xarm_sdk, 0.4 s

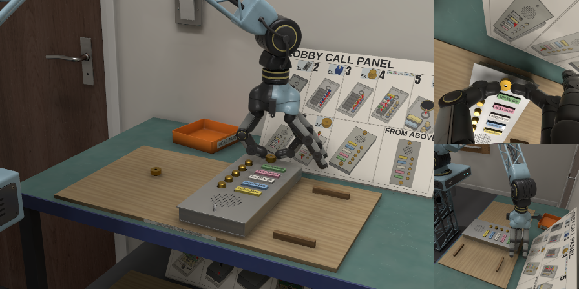R 753 -304 58, 0 0 -100, 28 -96 0, 17, tips 0 -23 158, 30 113 166, 0 17 160, -30 114 166. Camera -432 -747 557, 84 41 -35, 44 -90 1
arm.set_servo_cartesian([753.1, -304.0, 57.9, -179.8, -0.1, 16.5])
arm.set_gripper_position(95)
arm.move_thumb(0.0, -23.1, 157.9)
arm.move_index(30.3, 113.4, 165.7)
arm.move_middle(0.0, 17.3, 160.2)
arm.move_ring(-30.3, 113.6, 165.6)

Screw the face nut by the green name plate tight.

arm.set_servo_cartesian([752.4, -303.3, 56.7, -179.8, -0.1, 6.2])
arm.set_gripper_position(6)
arm.move_thumb(0.0, -16.0, 153.8)
arm.move_index(30.3, 109.0, 168.6)
arm.move_middle(0.0, 4.2, 153.1)
arm.move_ring(-30.3, 109.3, 168.0)
